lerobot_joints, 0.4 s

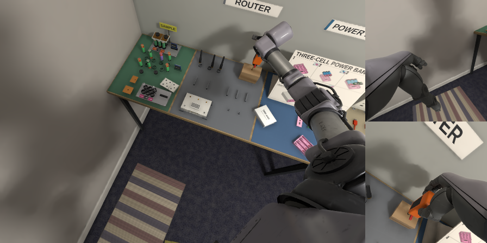R joints 11 51 62 21 -56 51, 433 -761 217, 0 -2 -100, 48 -88 2, 36, tips 15 22 124, 23 72 125, 5 73 125, -13 74 122, -33 68 110. L joints -63 8 141 -16 -35 49, 195 293 218, 22 -20 -96, -89 -45 -11, 96, tips 15 12 123, 26 -105 124, 5 -106 125, -16 -106 122, -40 -102 103. Torso joints 624. Base. Camera 202 -37 909, 27 -24 -93, -66 -75 0
{"right_j1.pos": 10.8, "right_j2.pos": 50.7, "right_j3.pos": 62.5, "right_j4.pos": 20.7, "right_j5.pos": -56.2, "right_j6.pos": 50.9, "right_grip.pos": 38, "right_thumb_x.pos": 14.6, "right_thumb_y.pos": 21.6, "right_thumb_z.pos": 124.4, "right_index_x.pos": 22.8, "right_index_y.pos": 72.2, "right_index_z.pos": 125.3, "right_middle_x.pos": 5.0, "right_middle_y.pos": 73.1, "right_middle_z.pos": 125.2, "right_ring_x.pos": -13.2, "right_ring_y.pos": 73.7, "right_ring_z.pos": 121.7, "right_little_x.pos": -32.5, "right_little_y.pos": 68.3, "right_little_z.pos": 109.6, "left_j1.pos": -63.1, "left_j2.pos": 7.9, "left_j3.pos": 141.1, "left_j4.pos": -15.6, "left_j5.pos": -34.5, "left_j6.pos": 49.2, "left_grip.pos": 100, "left_thumb_x.pos": 15.0, "left_thumb_y.pos": 12.0, "left_thumb_z.pos": 123.1, "left_index_x.pos": 25.9, "left_index_y.pos": -105.4, "left_index_z.pos": 124.4, "left_middle_x.pos": 5.0, "left_middle_y.pos": -106.2, "left_middle_z.pos": 125.3, "left_ring_x.pos": -16.1, "left_ring_y.pos": -106.3, "left_ring_z.pos": 121.7, "left_little_x.pos": -39.7, "left_little_y.pos": -102.0, "left_little_z.pos": 103.2, "t1.pos": 624.1, "forward.pos": 0.0, "left.pos": 0.0, "turn_left.pos": 0.0}

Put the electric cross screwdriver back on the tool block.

{"right_j1.pos": 12.3, "right_j2.pos": 48.7, "right_j3.pos": 59.0, "right_j4.pos": 18.7, "right_j5.pos": -53.7, "right_j6.pos": 50.0, "right_grip.pos": 22, "right_thumb_x.pos": 18.5, "right_thumb_y.pos": 53.6, "right_thumb_z.pos": 113.4, "right_index_x.pos": 22.7, "right_index_y.pos": 55.3, "right_index_z.pos": 120.7, "right_middle_x.pos": 5.0, "right_middle_y.pos": 62.2, "right_middle_z.pos": 121.6, "right_ring_x.pos": -14.1, "right_ring_y.pos": 69.5, "right_ring_z.pos": 120.7, "right_little_x.pos": -32.1, "right_little_y.pos": 68.2, "right_little_z.pos": 109.5, "left_j1.pos": -63.0, "left_j2.pos": 7.7, "left_j3.pos": 141.1, "left_j4.pos": -15.4, "left_j5.pos": -34.6, "left_j6.pos": 49.0, "left_grip.pos": 100, "left_thumb_x.pos": 15.0, "left_thumb_y.pos": 11.9, "left_thumb_z.pos": 123.1, "left_index_x.pos": 25.9, "left_index_y.pos": -105.4, "left_index_z.pos": 124.4, "left_middle_x.pos": 5.0, "left_middle_y.pos": -106.2, "left_middle_z.pos": 125.3, "left_ring_x.pos": -16.1, "left_ring_y.pos": -106.3, "left_ring_z.pos": 121.7, "left_little_x.pos": -39.7, "left_little_y.pos": -102.0, "left_little_z.pos": 103.2, "t1.pos": 624.3, "forward.pos": 0.3, "left.pos": -0.1, "turn_left.pos": 0.0}
